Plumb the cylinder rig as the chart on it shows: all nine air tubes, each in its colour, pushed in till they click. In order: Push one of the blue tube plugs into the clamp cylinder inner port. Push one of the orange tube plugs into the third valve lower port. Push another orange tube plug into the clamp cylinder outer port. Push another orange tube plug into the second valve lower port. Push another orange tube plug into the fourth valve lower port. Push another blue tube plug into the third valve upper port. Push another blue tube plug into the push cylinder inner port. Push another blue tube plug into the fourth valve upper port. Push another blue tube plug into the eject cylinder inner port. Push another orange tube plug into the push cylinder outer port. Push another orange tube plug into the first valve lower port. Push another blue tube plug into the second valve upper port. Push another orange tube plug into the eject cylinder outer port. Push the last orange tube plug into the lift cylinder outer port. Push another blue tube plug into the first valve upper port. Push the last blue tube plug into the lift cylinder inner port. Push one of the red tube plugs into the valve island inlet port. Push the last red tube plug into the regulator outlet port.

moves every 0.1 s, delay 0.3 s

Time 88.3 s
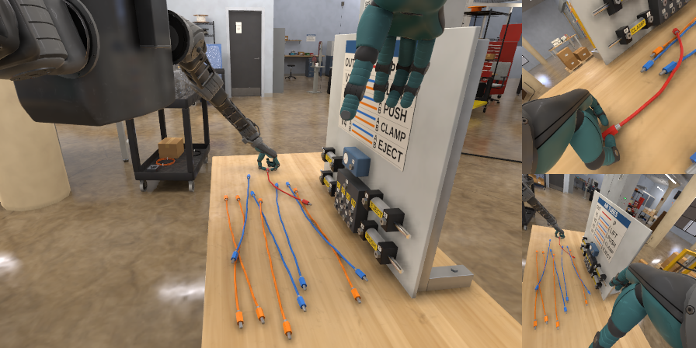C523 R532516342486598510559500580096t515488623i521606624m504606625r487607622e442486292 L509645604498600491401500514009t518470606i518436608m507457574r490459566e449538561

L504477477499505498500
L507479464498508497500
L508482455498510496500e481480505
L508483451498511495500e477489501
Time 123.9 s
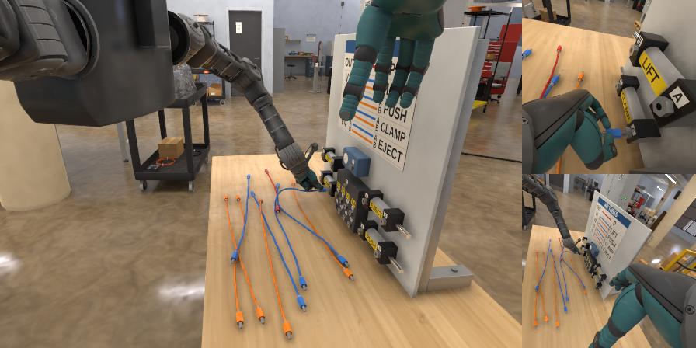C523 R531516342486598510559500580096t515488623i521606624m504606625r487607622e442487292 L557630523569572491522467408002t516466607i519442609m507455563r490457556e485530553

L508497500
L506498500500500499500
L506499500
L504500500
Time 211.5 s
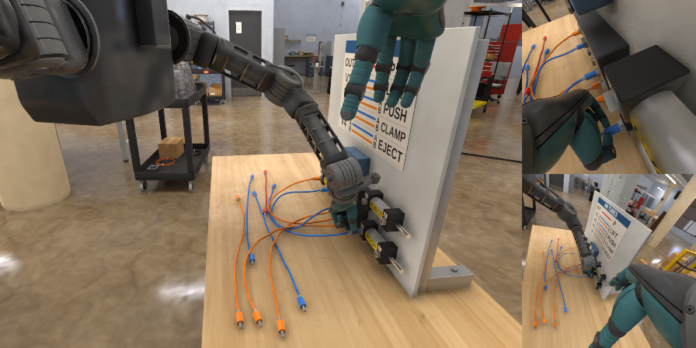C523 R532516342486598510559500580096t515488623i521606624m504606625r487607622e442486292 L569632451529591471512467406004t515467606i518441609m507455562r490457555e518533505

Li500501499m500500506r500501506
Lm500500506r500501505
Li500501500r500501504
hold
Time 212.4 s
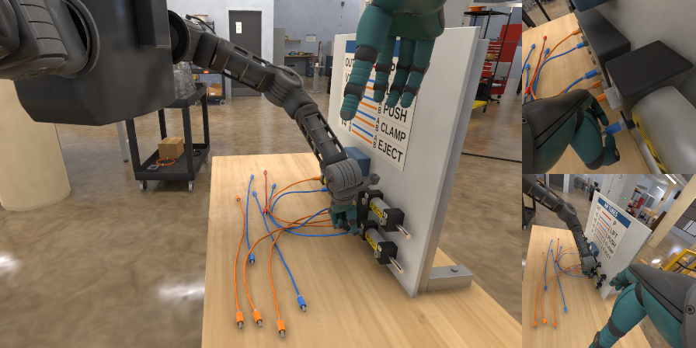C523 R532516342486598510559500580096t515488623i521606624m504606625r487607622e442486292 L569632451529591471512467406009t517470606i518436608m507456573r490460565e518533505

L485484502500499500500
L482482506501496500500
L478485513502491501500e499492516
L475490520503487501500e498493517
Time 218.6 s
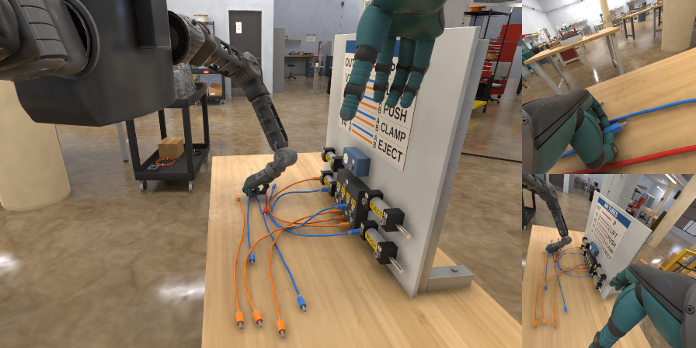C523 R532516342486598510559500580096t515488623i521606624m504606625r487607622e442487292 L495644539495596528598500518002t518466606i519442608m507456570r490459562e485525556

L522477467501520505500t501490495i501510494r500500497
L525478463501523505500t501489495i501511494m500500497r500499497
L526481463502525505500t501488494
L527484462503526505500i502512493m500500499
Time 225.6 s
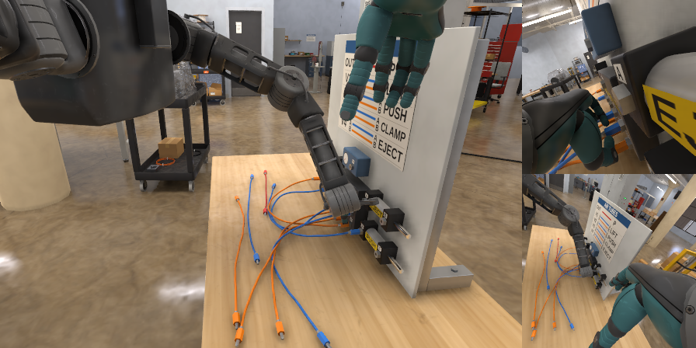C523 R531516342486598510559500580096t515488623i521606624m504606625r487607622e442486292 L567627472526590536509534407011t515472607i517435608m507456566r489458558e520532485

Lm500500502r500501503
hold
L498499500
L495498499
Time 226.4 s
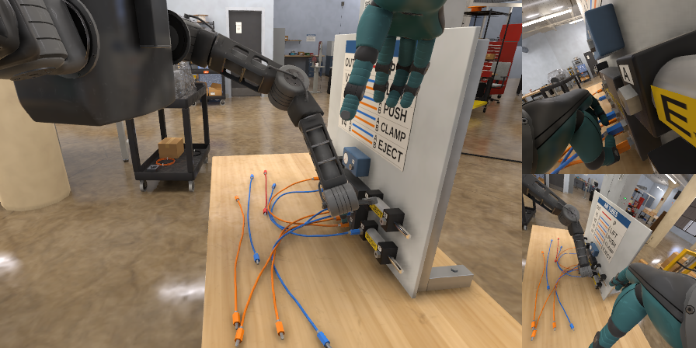C523 R532516342486598510559500580096t515488623i521606624m504606625r487607622e442486292 L565626472527590536509534407009t517470606i518435608m506457574r490460566e520532485

L479488479498507500500
L477494468497511500500
L475499461496515500500
L474501457495516501500
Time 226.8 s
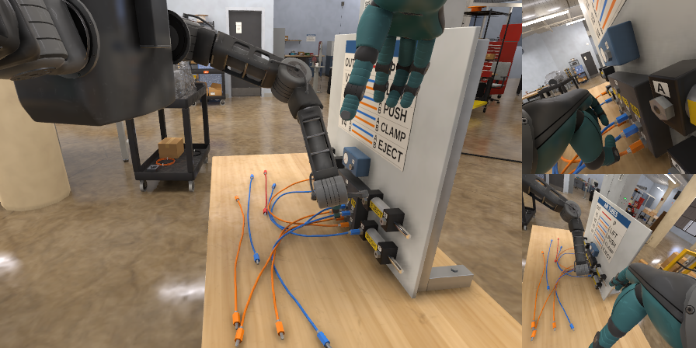C523 R532516342486598510559500580096t515488623i521606624m504606625r487607622e442486292 L558620468528590534505534406009t517470606i518435608m506457574r490460566e522527489

L476502456495516501500
L480503456495517501500
L485504456495517501500
L491504457496517502500
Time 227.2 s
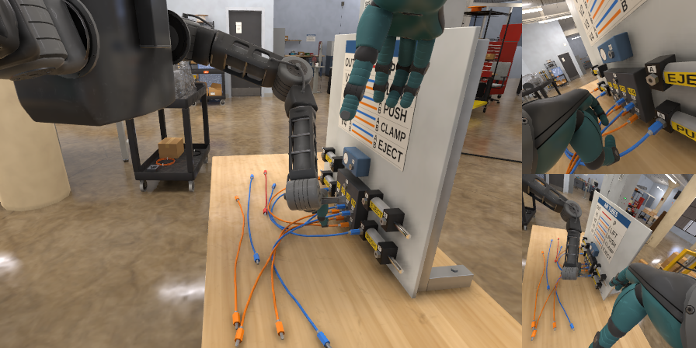C523 R532516342486598510559500580096t515488623i521606624m504606625r487607622e442486292 L548619450533592521484528405009t517470606i518435608m506457574r490460566e522526484

L495504457496517502500
L497504457495517502500
L496505457495517503500e494508489
L496505456495517503500e493511490
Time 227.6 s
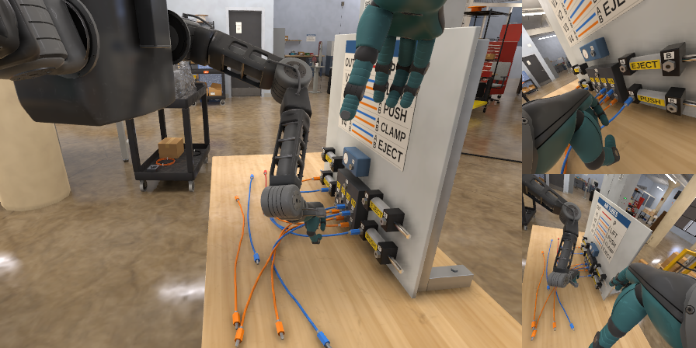C523 R532516342486598510559500580096t515488623i521606624m504606625r487607622e442486292 L543621431535594507459521411009t517470606i518435608m506457574r490460566e521527475

L494505457496518503500
L493505456496518503500
L490506456496517503500e491512489
L488506455496517504500e488523496
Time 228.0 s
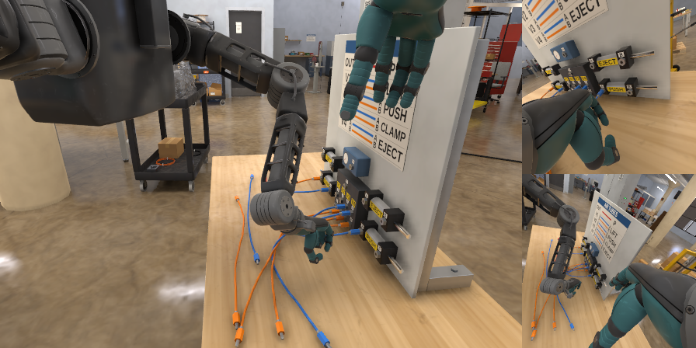C523 R531516342486598510559500580096t515488623i521606624m504606625r487607622e442486292 L541624411530595492437514423009t517470606i518435608m506457574r490460566e518529468

L487507456496517504500e485527498
L489508458497516503500e482527497
L490513466497513503500e481526496
L493518477498509502500e482523496
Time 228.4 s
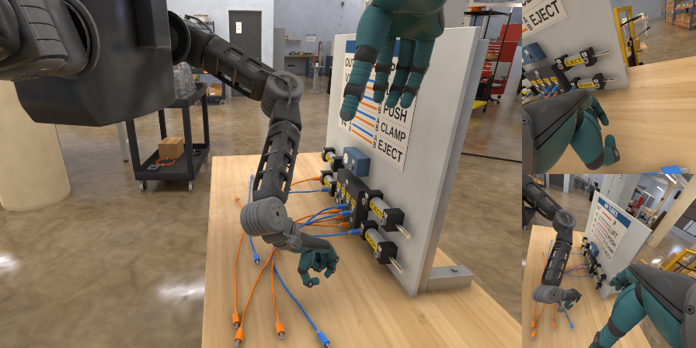C523 R531516342486598510559500580096t515488623i521606624m504606625r487607622e442487292 L536626391521596481419506442009t517470606i518435608m506457574r490460566e514534462

L497518488499505501500e485518497
L499515496e489514500
L500510500e493509501
L500505501
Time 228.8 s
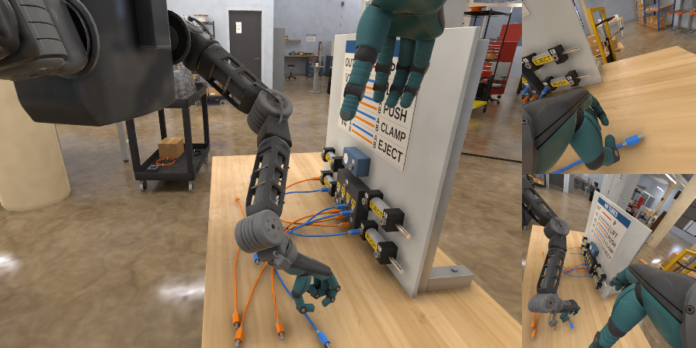C523 R531516342486598510559500580096t515488623i521606624m504606625r487607622e442486292 L532632378514596476410502456009t517470606i518435608m506457574r490460566e506545460

hold
hold
hold
L501503497
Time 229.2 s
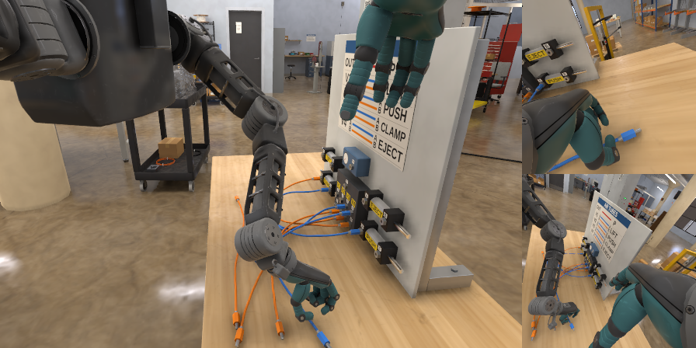C523 R532516342486598510559500580096t515488623i521606624m504606625r487607622e442487292 L532636377513596475410501457009t517470606i518435608m506457574r490460566e503549459

L503507492e490506492
L503512488e483510488
L502516488501501500500e480509483
L502515492
L501512496
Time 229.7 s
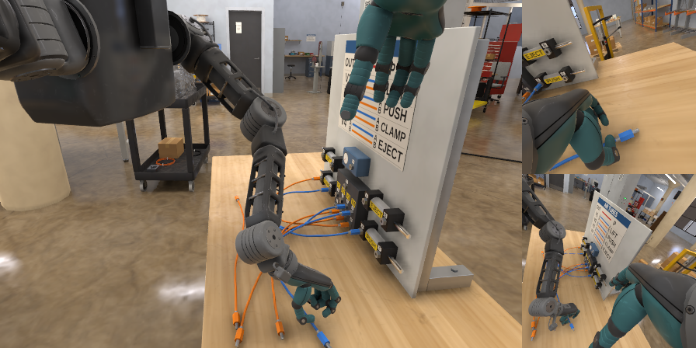C523 R532516342486598510559500580096t515488623i521606624m504606625r487607622e442487292 L533637376513596475410501457009t517470606i518435608m506457574r490460566e501550457

L501509500
L500506500
L500504500
hold
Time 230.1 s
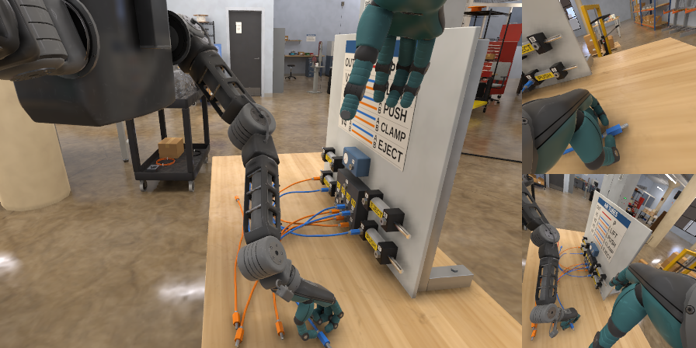C523 R532516342486599510559500580096t515488623i521606624m504606625r487607622e442486292 L533643372513596476409502458009t517470606i518435608m506457574r490460566e494553451

hold
hold
Lt500495500i500505500
hold
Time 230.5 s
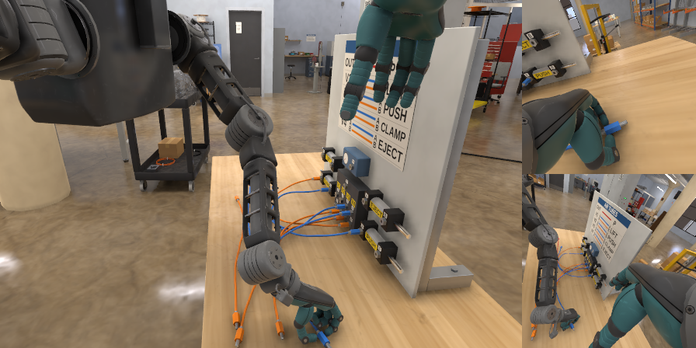C523 R532516342486598510559500580096t515488623i521606624m504606625r487607622e442486292 L533645372513596476409502458009t517470606i518435608m506457574r490460566e493553450

Li500505500
Lt500501500i500501500
Lt501494496i502508495m500500499r500500499
Lt502486491i503515490m500500497r500500497
Lt503480488i504519487m500500497
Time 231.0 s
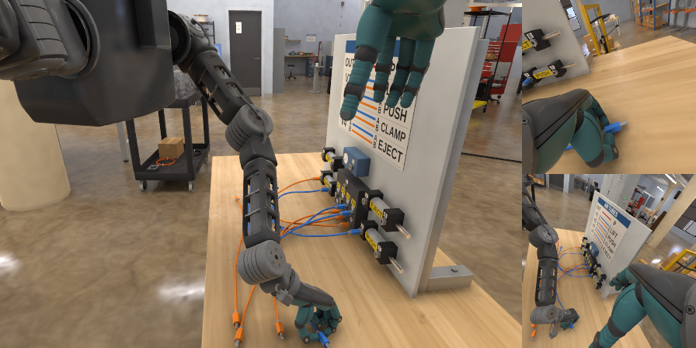C523 R532516342486598510559500580096t515488623i521606624m504606625r487607622e442486292 L533645372513596476409502458004t517467607i518439608m506457574r490460566e493553450

Li502518489m500500497r500500497
Lt503479488i501519489m500500497r500500497
Lm500500497
Li504520487m500500497r500500497
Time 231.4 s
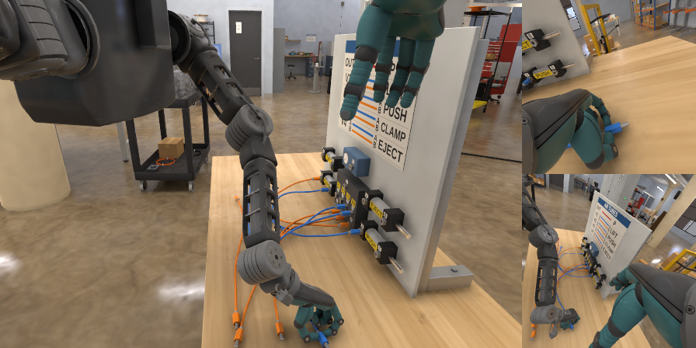C523 R532516342486598510559500580096t515488623i521606624m504606625r487607622e442486292 L533645372513596476409502458001t517466605i521442606m506457571r490460563e493553450

hold
Lt503480487m500500497r500499497
L500498500
L500494500
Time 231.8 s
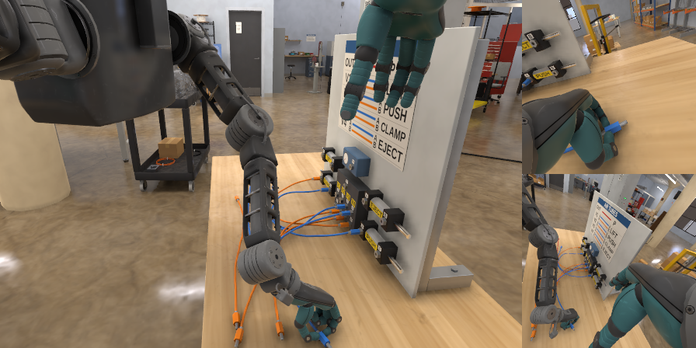C523 R532516342486598510559500580096t515488623i521606624m504606625r487607622e442486292 L534645372513596476409502458001t518465606i519441608m506456567r490460560e493553450

L500486502499499500500m500499498r500499499
L501477506499497501500
L504468512500494502500e519495522
L505463519499491502500i504520486m500499499r500499499
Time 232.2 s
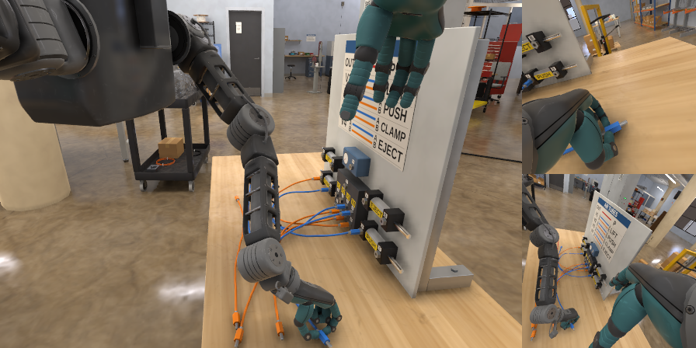C523 R531516342486598510559500580096t515488623i521606624m504606625r487607622e442487292 L533643372513596476409502458001t518465606i519441608m506456564r490459557e494553451

L506460526499488503500e525487528
L506459530499486504500e530475525
L507459531498485504500e531468523
L507461533498485504500e525474526
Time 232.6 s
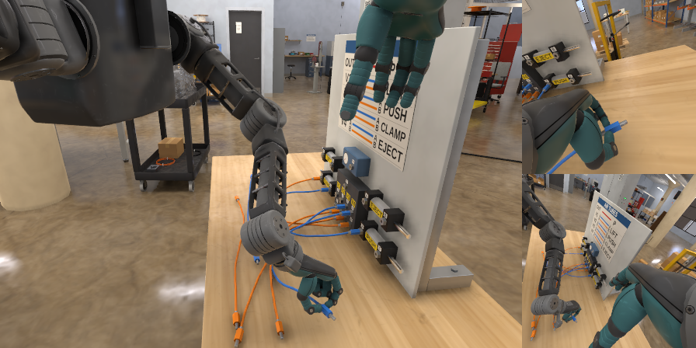C523 R531516342486598510559500580096t515488623i521606624m504606625r487607622e442487292 L534629379513596475414499448001t518465606i519441608m506455563r490457556e502551460

L507466536498483504500e520478528
L507472540498481505500e517480530
L509478544497479505500e515479534
L510484548496477505500e511483538
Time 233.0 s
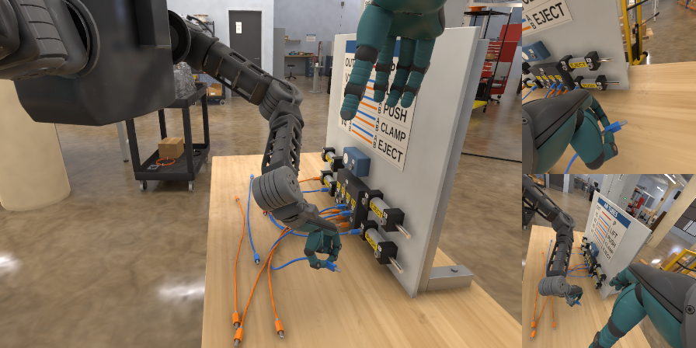C523 R532516342486598510559500580096t515488623i521606624m504606625r487607622e442486292 L537612393514596475428492431001t518465606i518441608m506455562r490457556e514540472

L510489550495477504500e505491541
L509492550495477504500
L509495550495476504500
L510499549495477503500
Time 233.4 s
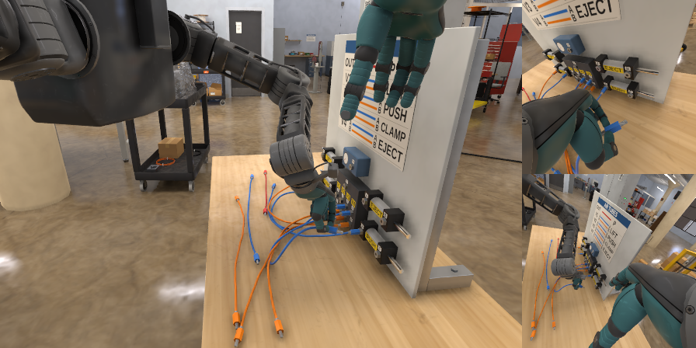C523 R532516342486598510559500580096t515488623i521606624m504606625r487607622e442487292 L541603412516595473454483413001t518465606i518441608m506455562r490457556e520531487

L510502547495478502500
L510504545494479501500
L513506538495482501500
L517508529497487501500
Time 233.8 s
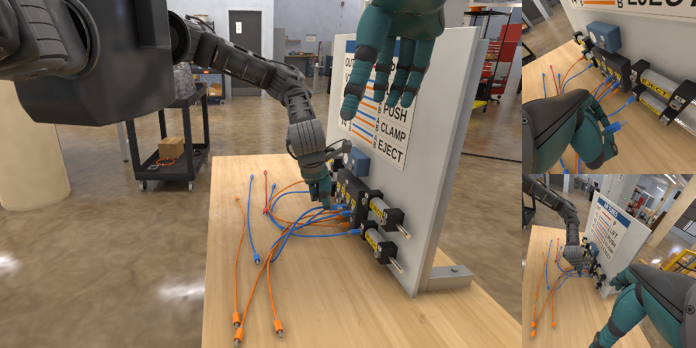C523 R532516342486598510559500580096t515488623i521606624m504606625r487607622e442487292 L545601433522593472487474404001t518465606i518441608m506455562r490457556e519531506

L521509517498492501500
L523509509
L520507503
L515505501
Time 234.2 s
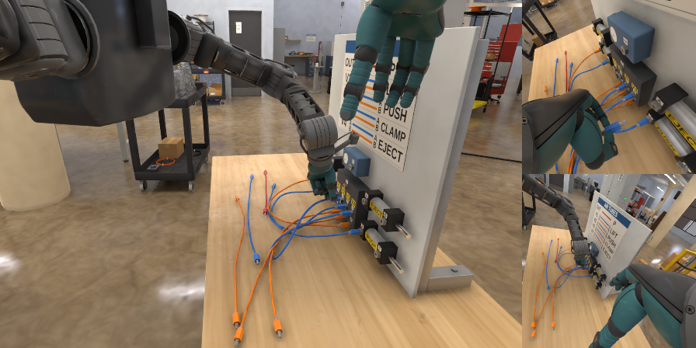C523 R532516342486598510559500580096t515488623i521606624m504606625r487607622e442487292 L551604448527592471510467406001t518465606i518441608m506455562r490457556e515530519

L509503501500500499500
hold
hold
hold
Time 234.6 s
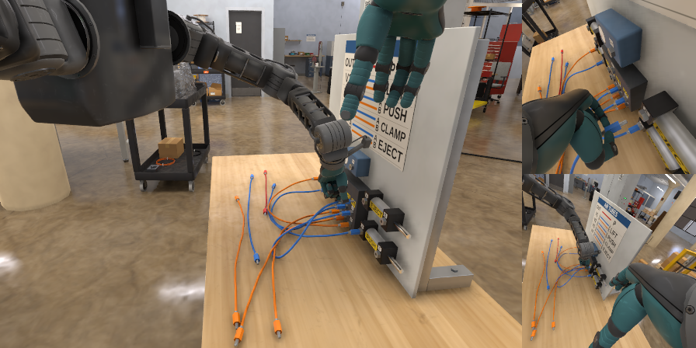C523 R532516342486598510559500580096t515488623i521606624m504606625r487607622e442487292 L559607450527592471512467406001t518465606i518441608m506455562r490457556e515531518

L505500500500501500500
L510500500500502500500
L511500500499502500500
L510500500
L508500501500501499500
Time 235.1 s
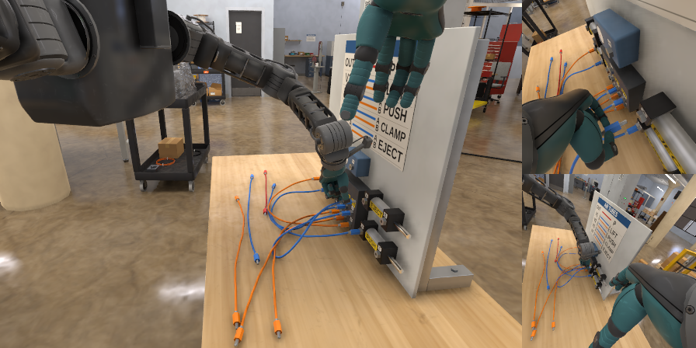C523 R531516342486598510559500580096t515488623i521606624m504606625r487607622e442487292 L560607450528592471511467406001t518465606i518441608m506455562r490457556e515531518

L507500500
L506500501
L505499501
hold
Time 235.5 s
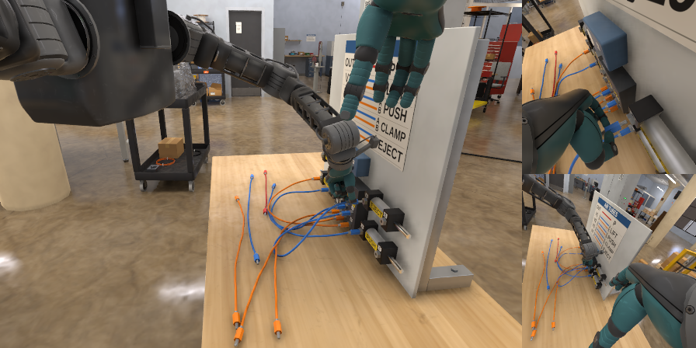C523 R532516342486598510559500580096t515488623i521606624m504606625r487607622e442487292 L565607450528591470509466406001t518465606i518441608m506455562r490457556e516530517

hold
L504499501
L506498502
L508496502
L510496503500499499500
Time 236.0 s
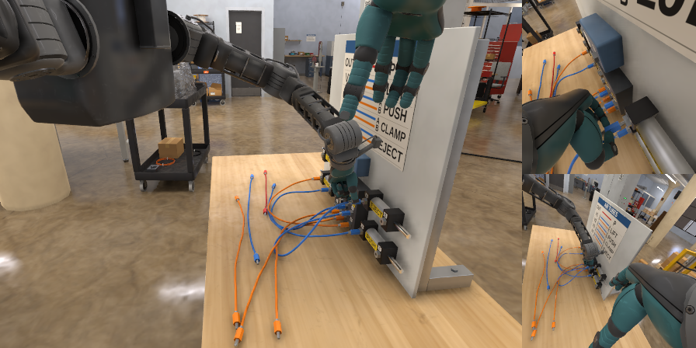C523 R531516342486598510559500580096t515488623i521606624m504606625r487607622e442487292 L566607450528591470508466406001t518465606i518441608m506455562r490457556e516530517

L511496503t503481488i505520485
L513495503500499498500
L515495503
L516495503
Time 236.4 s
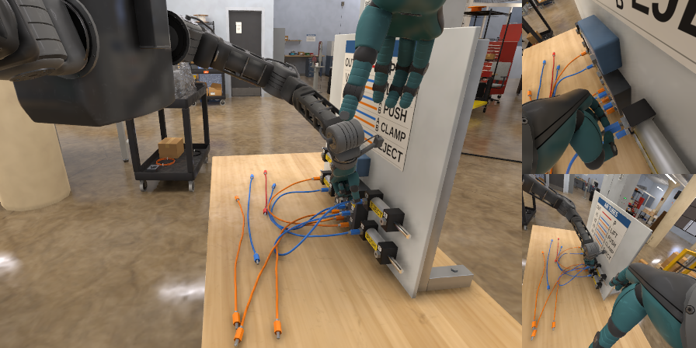C523 R531516342486598510559500580096t515488623i521606624m504606625r487607622e442487292 L567607451528591470509466406001t517464606i518441608m506455562r490457556e516530516

L516495504
L514495504
L515495504500499498500
hold
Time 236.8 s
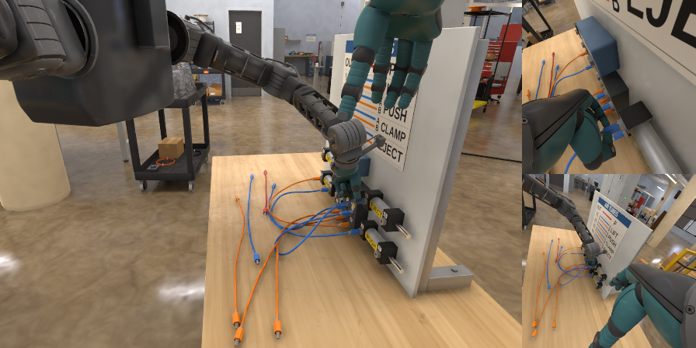C523 R531516342486598510559500580096t515488623i521606624m504606625r487607622e442487292 L569607451528591470509466406001t515464606i518441608m506455562r490457556e516529516

L509497502500500499500
L504499501500501501500
L500500499
L497502498500501501500
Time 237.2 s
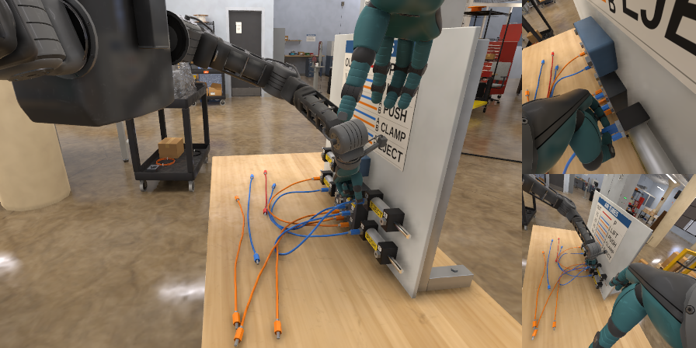C523 R531516342486598510559500580096t515488623i521606624m504606625r487607622e442487292 L570607451529591470509466406002t514465605i518441608m506455562r490457556e516529516

L497502499
hold
hold
L498501499500500501500t502489494i502511494
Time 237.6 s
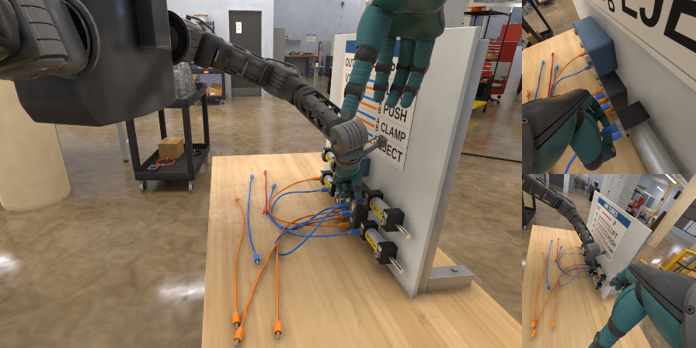C523 R532516342486598510559500580096t515488623i521606624m504606625r487607622e442487292 L570607451528591470509467406002t515465606i518441608m506455562r490457556e516530516

Lt499500500i500501500
Lt500502500i500498500
Lt500504500i500496500
L498502500t500505501
L499501500t500503500i499497500
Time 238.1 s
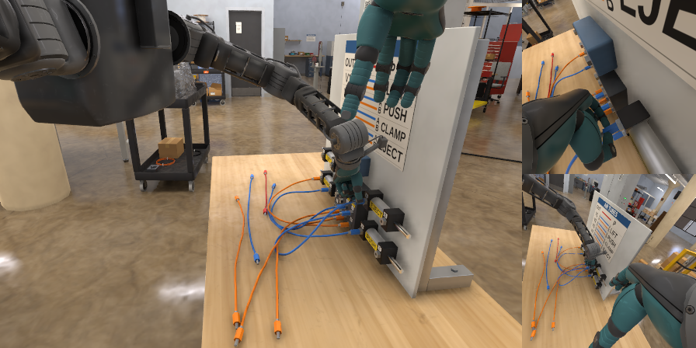C523 R532516342486598510559500580096t515488623i521606624m504606625r487607622e442487292 L569607451527591470509467406002t515465606i518441608m506455562r490457556e516530515

Lt501501500m500501504r500501503
Lm500501506r500501505
Lt502500501m500500506r500501505
Lm500500506r500501506
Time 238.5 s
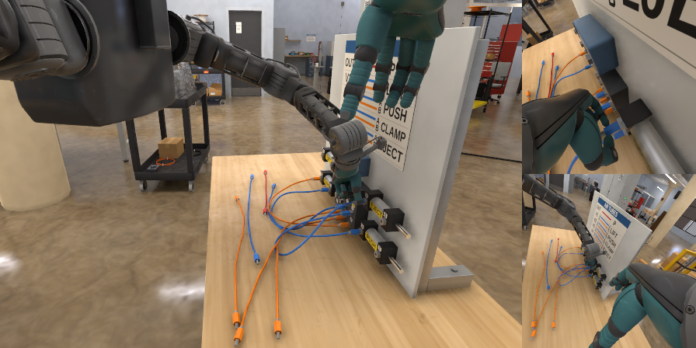C523 R531516342486598510559500580096t515488623i521606624m504606625r487607622e442487292 L569608451527592470509467406009t515470606i518437608m506455562r490457556e516530516

Lt501500500m500501505r500501505
L499500500m500501504r500501504
L497499500m500500502
L494497500m500500502
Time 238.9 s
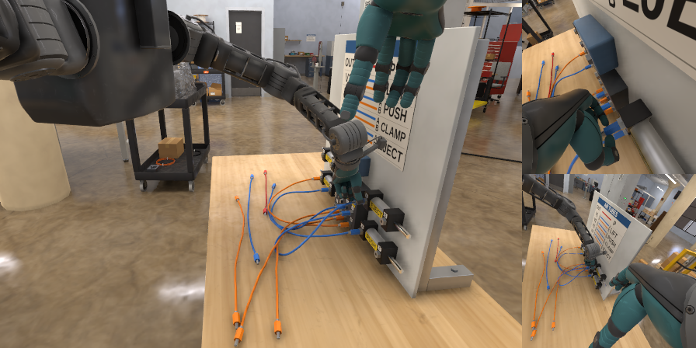C523 R532516342486598510559500580096t515488623i521606624m504606625r487607622e442487292 L569608451527592470509467406009t517470607i518436608m506456570r490459562e516530516

L491493499
L487487498500501501500
L484485495501503501500
L482487491502506500500
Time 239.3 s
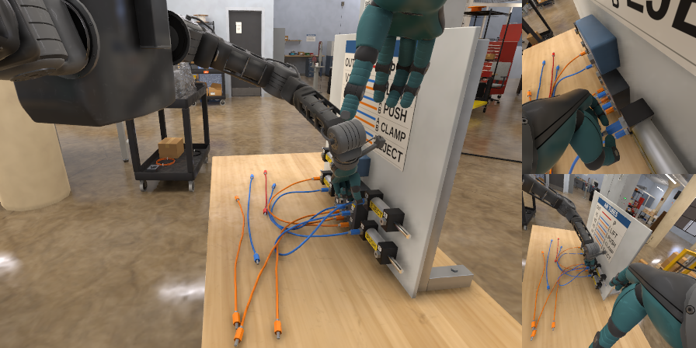C523 R532516342486598510559500580096t515488623i521606624m504606625r487607622e442487292 L567607450527591470509467406009t517470606i518436608m506457573r490460566e516530516

L480495485502510500500
L478504479503515500500
L477510476503518499500
L476511474503518499500
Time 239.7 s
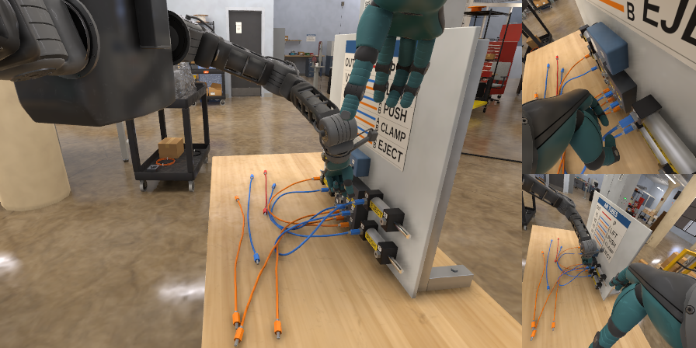C523 R532516342486598510559500580096t515488623i521606624m504606625r487607622e442487292 L561601448525592470504468405009t517470606i518436608m506457574r490460566e516528518

L477511475504518499500
L478511474504518498500
L479512475503518498500
L480512475503519498500
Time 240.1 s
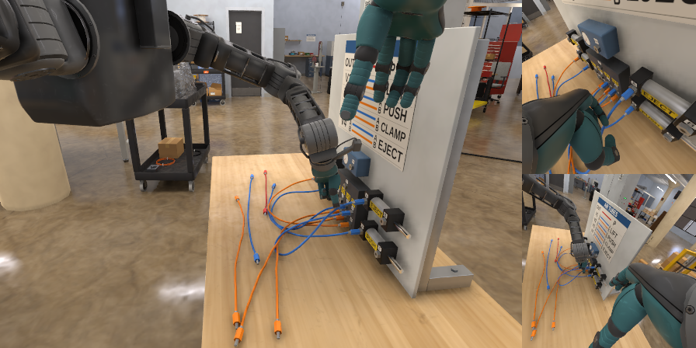C523 R532516342486598510559500580096t515488623i521606624m504606625r487607622e442487292 L551605438518593469481472406009t517470606i518436608m506457574r490460566e517530513

L482511475503519498500
L483511475503518497500
L483511475502518497500
L483512475502518497500
